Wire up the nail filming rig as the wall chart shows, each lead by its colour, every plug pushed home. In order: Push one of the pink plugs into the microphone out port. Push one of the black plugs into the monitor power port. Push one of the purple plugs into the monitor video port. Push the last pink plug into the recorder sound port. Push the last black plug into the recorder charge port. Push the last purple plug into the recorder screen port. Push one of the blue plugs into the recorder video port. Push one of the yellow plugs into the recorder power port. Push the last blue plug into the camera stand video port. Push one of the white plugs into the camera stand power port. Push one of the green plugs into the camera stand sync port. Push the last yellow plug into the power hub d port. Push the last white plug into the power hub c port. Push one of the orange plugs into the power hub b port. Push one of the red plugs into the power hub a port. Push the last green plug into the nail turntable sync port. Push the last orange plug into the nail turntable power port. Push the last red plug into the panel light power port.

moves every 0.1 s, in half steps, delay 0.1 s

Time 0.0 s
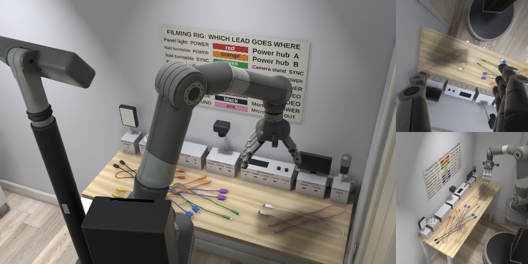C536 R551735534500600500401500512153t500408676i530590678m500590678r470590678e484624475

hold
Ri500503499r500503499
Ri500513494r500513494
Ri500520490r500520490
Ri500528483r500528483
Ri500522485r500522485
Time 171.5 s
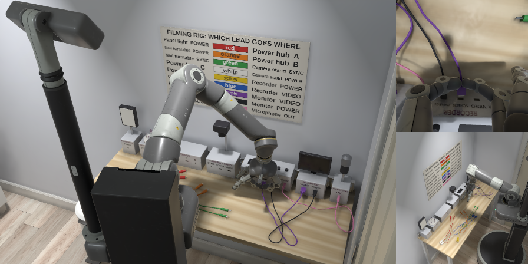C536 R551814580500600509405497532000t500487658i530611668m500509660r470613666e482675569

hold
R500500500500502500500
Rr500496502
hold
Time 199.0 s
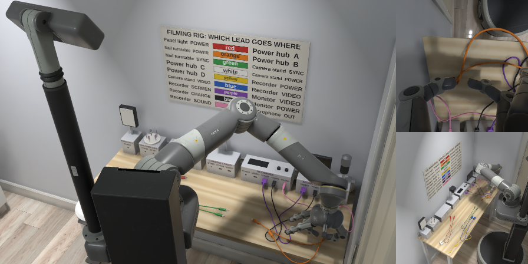C536 R599815513500600509408496538022t500477657i530623658m500521660r470624658e524699551

R500484500
R500468500
R500454500
R500450500
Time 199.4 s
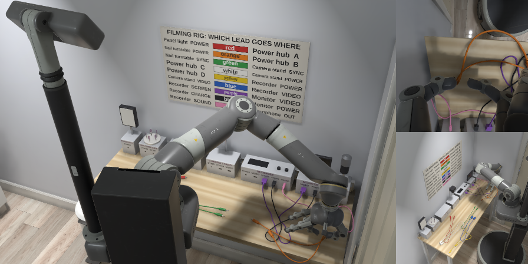C536 R599810513500600509408496538021t500477658i530625657m500521660r470625657e523695551

R500462500
R500478500
R500490500
hold
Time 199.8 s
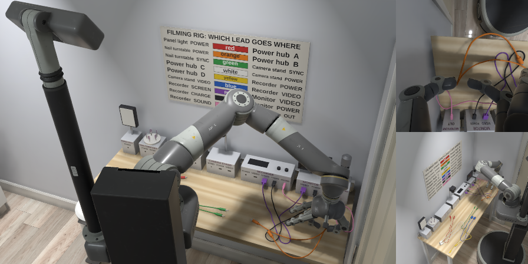C536 R599803513500600509408496538021t500477658i530625657m500521660r470625657e522691552

R500498500
hold
hold
hold
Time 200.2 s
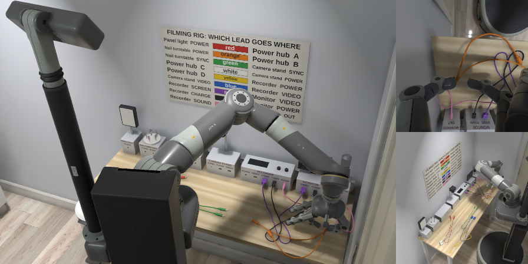C536 R599803513500600509408496538021t500477658i530625657m500521660r470625657e522691552

R500502502500500498500t500493500m500507500
R499504506t500485502m500516503
R496510512499500496500t500482510m500523516
R496514516497500493500t500478518m500521517e476518523
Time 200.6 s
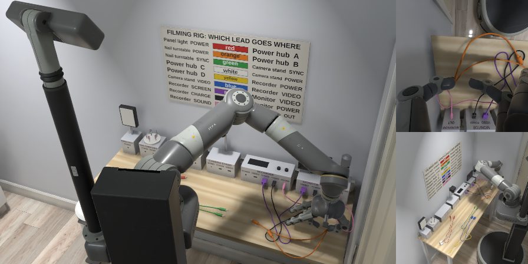C536 R599803514501600509408497538039t500469659i530625657m500531662r470625657e521691553

R493518519495500491500
R493520521496500489500
R492522523496500489500t500497503
R491522521496500489500
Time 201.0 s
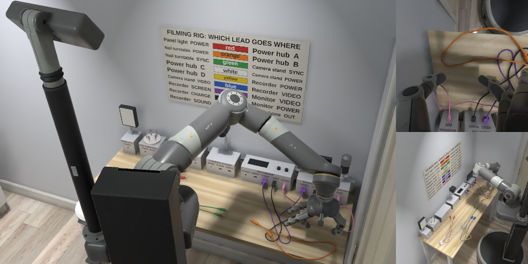C536 R598807518507600507408504538075t500450676i530625657m500548677r470625657e516695557

R490522523496500489500
R493520521496500489500t500501499
R495518519497500491500
R494516515497500493500
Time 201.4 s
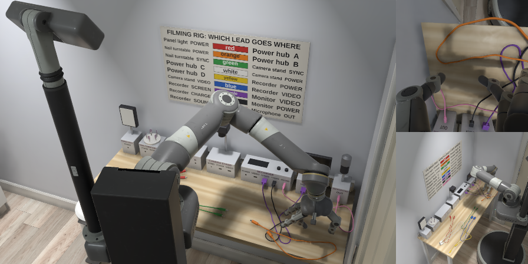C536 R597812523515599503408513538075t500450676i530625657m500548678r470625657e509699563

R496510512497500493500
R499506508
hold
hold
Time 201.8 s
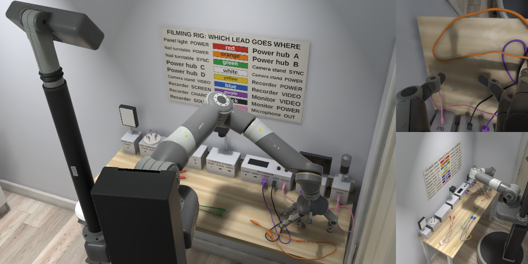C536 R596815525519598501409517537075t500450676i530625657m500548678r470625657e505701565

R500496500
R500490500
R504480499
R506472499
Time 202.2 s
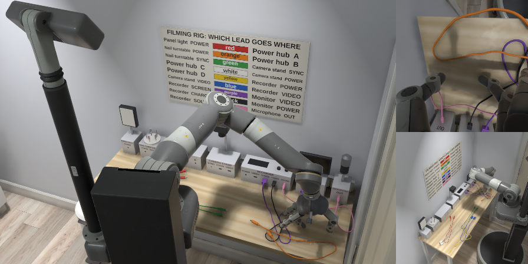C536 R596814525519598501409517537075t500450676i530625657m500548678r470625657e505700565

R507468497
R507468497
R507470497
R507472497
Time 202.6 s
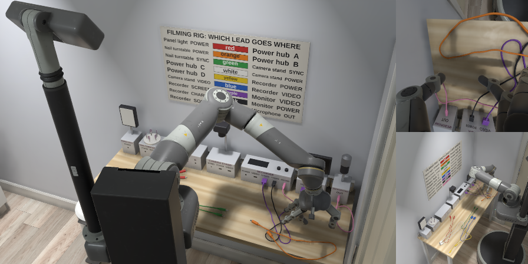C536 R597807525519598501409517537075t500450676i530625657m500548678r470625657e505696565

R505480497e496494501
R502488498
R502494500
hold
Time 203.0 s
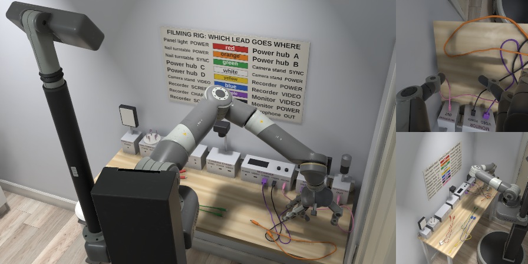C536 R598802524519598501409517537075t500450676i530625657m500548678r470625657e505694564

hold
hold
R483500505500504500500t500507492m500490487
R464502513500510500500t500511487m500486483
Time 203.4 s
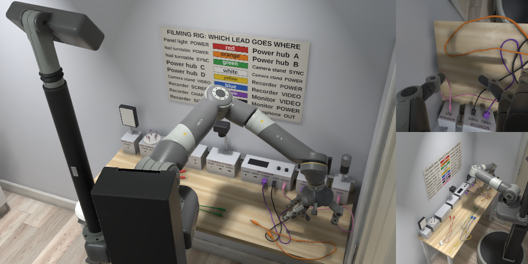C536 R597802525519598501409517538070t500451675i530625657m500545675r470625657e504694565

R436504522502520502500t500513483m500488485
R410506531501528504500t500511488m500490493e427480529
R387508537501534504500m500490498e406478532
R372508543503538505500t500504497m500488499e394472528
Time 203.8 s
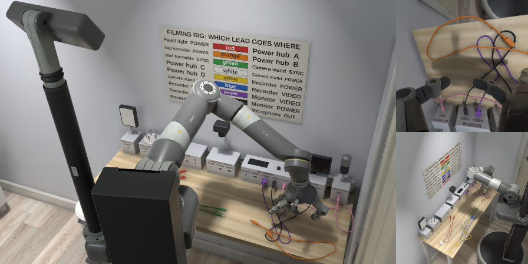C536 R579803531517599499419515556039t500467658i530625657m500529661r470625657e488689571

R366506544503540505500t500503500m500489500e390464519
R366502542503542505500t500504501m500495499e389458509
R366502544503542507500t500506501m500496500e395456500
R366502544503540507500t500506501e394454492
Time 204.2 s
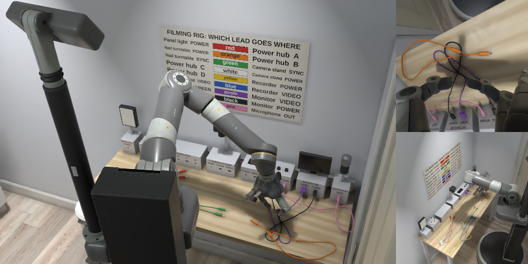C536 R552804540515599498438511577027t500470657i530625657m500520660r470625657e469683574

R366500544503540505500e391454483
R366500544505540505500t500504500e399448474
R366500544505540505500t500505500e402448467
R366500542503540505500e405450459
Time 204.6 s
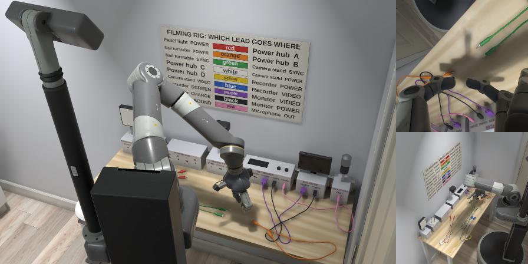C536 R519804551511599497468506595019t500476658i530625657m500518660r470625657e439669568

R366500544504540503500t500501499m500498499e410452452
R366500544506540503500t500502498i500497503m500495498r500495504e419454447
R366502544506540503500t500500499i500499500m500499499r500499500e426458444
R368504542506540501500t500503499i500498502m500497499r500497503e430464443
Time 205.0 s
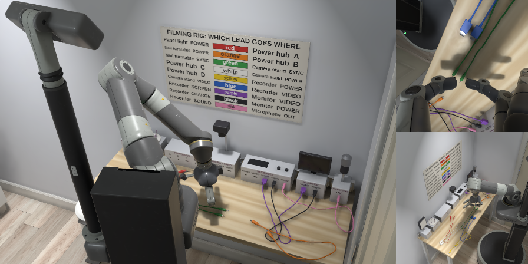C536 R492804560509600498495502600014t500478657i530624658m500516659r470622659e424661560

R368512544506540501500t500501501i500502498m500503501r500503498e433478447
R372520543506540501500e438494454
R387528537504534501500e447508465
R406532530504528501500i500502498e459518479
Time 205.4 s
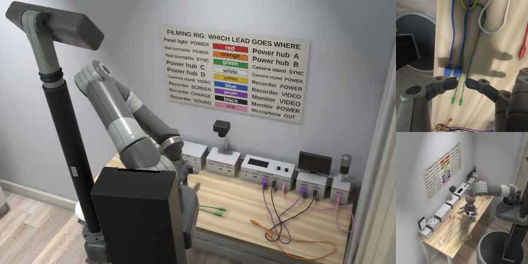C536 R461809571510600499528498596015t500479658i530622659m500518660r470625657e406658547

R436526520504520501500i500504497e471518489
R464518513502512500500
R483508507i500502498
R493502503502502502500
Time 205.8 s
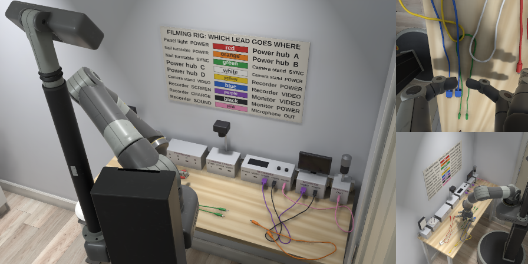C536 R451813574510599499538497593016t500479658i530625657m500518660r470625657e401661545

hold
R502500498500500500500
hold
R500500500
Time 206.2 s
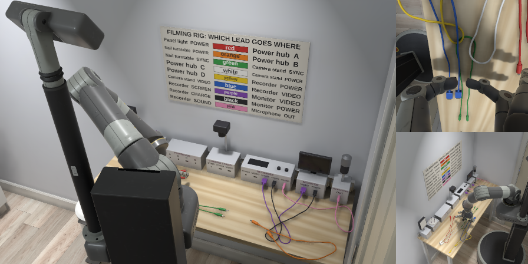C536 R451813574510600500538496592016t500479658i530625657m500518660r470625657e401661545

hold
hold
R516500490
R533500481
R546510475
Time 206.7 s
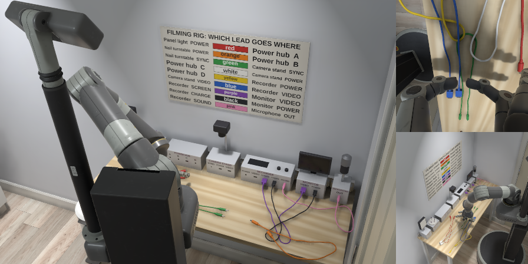C536 R453813573510600500538497592016t500479658i530625657m500518660r470625657e401661545

R551522473500498500500e520522529
R538538479e511542532
R522548489e505550531
R515540494e501542522
